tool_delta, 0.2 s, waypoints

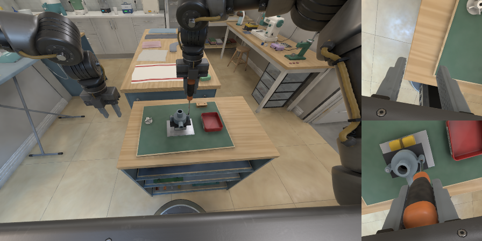R 40 304 421, 0 100 0, 100 0 5, 29. L -289 374 351, 0 100 0, 100 0 10, 43. Base. Head -2 50. Camera 567, 0 76 65, 100 0 0

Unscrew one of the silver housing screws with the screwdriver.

R500500506500500476471 L500500500 B500500500
